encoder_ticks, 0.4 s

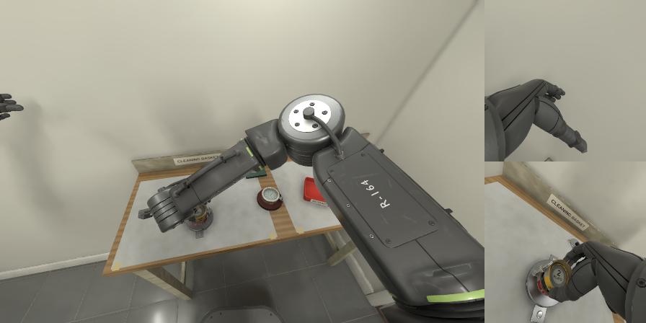R joints 105 -11 -113 103 66 -81 126, 403 136 59, 0 0 -100, 99 -11 0, 52, tips 14 7 105, 17 72 105, 4 72 105, -11 66 102, -23 68 92. L joints 142 105 -113 108 -103 41 -88, 500 502 366, 79 -58 -22, -58 -81 3, 81, tips 13 10 103, 18 -89 104, 3 -90 105, -11 -90 102, -24 -88 86. Torso joints 687. Base. Camera 135 1 521, 72 -3 -69, -3 -100 0
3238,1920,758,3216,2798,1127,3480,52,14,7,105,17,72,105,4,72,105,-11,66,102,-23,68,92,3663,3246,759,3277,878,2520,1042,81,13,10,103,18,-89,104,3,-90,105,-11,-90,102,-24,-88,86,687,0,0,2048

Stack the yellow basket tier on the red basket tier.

3224,1916,745,3211,2783,1133,3487,37,13,24,103,17,63,105,3,66,105,-11,66,102,-23,68,92,3663,3246,759,3277,878,2520,1043,81,13,10,103,18,-89,104,3,-89,105,-11,-90,102,-24,-88,86,687,0,0,2048
